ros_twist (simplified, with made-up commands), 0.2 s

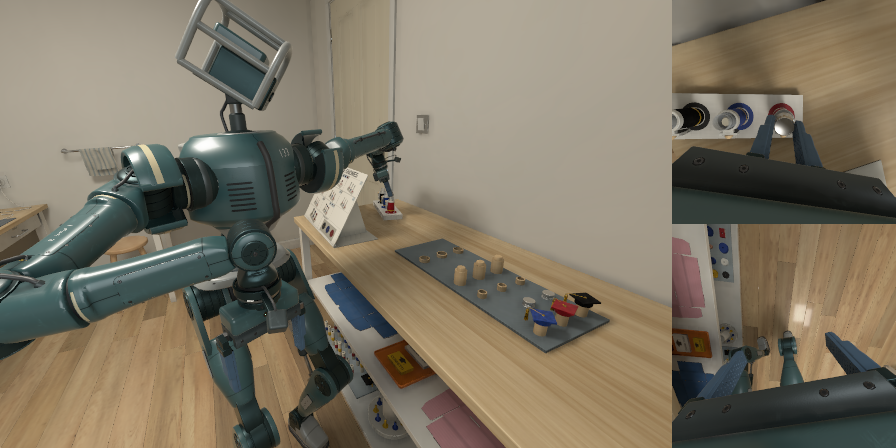R 379 -173 108, 0 0 -100, 0 -100 0, 110. L -106 766 120, 26 21 -94, 64 -77 0, 26. Base. Camera 750 -343 484, -70 62 -34, 68 74 -5

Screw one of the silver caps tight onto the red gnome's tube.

right_twist: {linear: {x: 0.000, y: 0.000, z: 0.000}, angular: {x: 0.00, y: 0.00, z: 0.00}}
right_gripper: {position: 0.110}
left_twist: {linear: {x: 0.008, y: 0.012, z: -0.003}, angular: {x: -0.32, y: 0.37, z: 0.00}}
left_gripper: {position: 0.017}
cmd_vel: {linear: {x: 0.000, y: 0.000}, angular: {z: 0.00}}
